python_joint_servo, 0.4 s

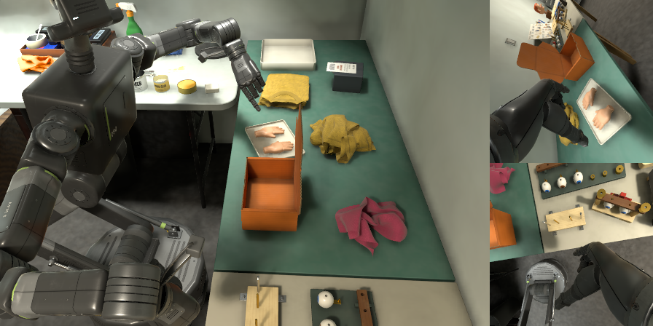R joints 62 79 -30 80 104 -109 47, 397 -466 955, -41 69 -59, 62 -26 -74, 72, tips 15 -12 123, 16 105 124, 6 43 75, -10 40 66, -21 39 60. L joints 73 68 -48 125 85 -66 -28, 461 221 940, 42 12 -90, -28 96 0, 72, tips 15 12 123, 16 -106 124, 6 -44 74, -10 -40 66, -22 -39 60. Torso joints 192. Base. Camera 606 -821 1609, -13 73 -67, 99 15 -3
right.servo_j([1.076, 1.377, -0.526, 1.402, 1.812, -1.903, 0.814])
right.gripper.move(0.072)
right.move_thumb(0.015, -0.012, 0.123)
right.move_index(0.016, 0.105, 0.124)
right.move_middle(0.006, 0.043, 0.075)
right.move_ring(-0.010, 0.040, 0.066)
right.move_little(-0.021, 0.039, 0.060)
left.servo_j([1.275, 1.189, -0.841, 2.189, 1.478, -1.160, -0.491])
left.gripper.move(0.072)
left.move_thumb(0.015, 0.012, 0.123)
left.move_index(0.016, -0.106, 0.124)
left.move_middle(0.006, -0.044, 0.074)
left.move_ring(-0.010, -0.040, 0.066)
left.move_little(-0.022, -0.039, 0.060)
torso.move(0.192)
base.move(0.000, 0.000, 0.000)

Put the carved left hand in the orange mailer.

right.servo_j([1.195, 1.271, -0.575, 1.350, 1.783, -1.980, 1.013])
right.gripper.move(0.053)
right.move_thumb(0.015, 0.002, 0.124)
right.move_index(0.016, 0.092, 0.125)
left.servo_j([1.265, 1.193, -0.842, 2.187, 1.476, -1.150, -0.498])
left.gripper.move(0.053)
left.move_thumb(0.015, -0.002, 0.124)
left.move_index(0.016, -0.092, 0.125)
left.move_little(-0.021, -0.039, 0.060)
